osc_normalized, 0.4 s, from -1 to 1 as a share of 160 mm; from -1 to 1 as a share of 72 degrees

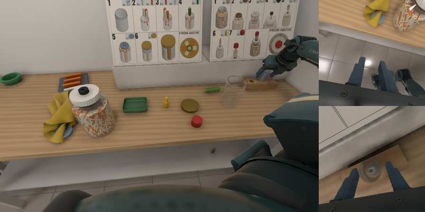R 362 -818 79, 37 -30 -88, -64 -76 0, 55. L 368 205 224, 40 -16 -90, -40 -92 -1, 28. Camera 99 -41 474, 61 -36 -71, -51 -86 0

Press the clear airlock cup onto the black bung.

[0.006, -0.006, -0.017, 0.000, 0.000, 0.000, 0.00, 0.000, 0.000, 0.000, 0.000, 0.000, 0.000, 0.49]
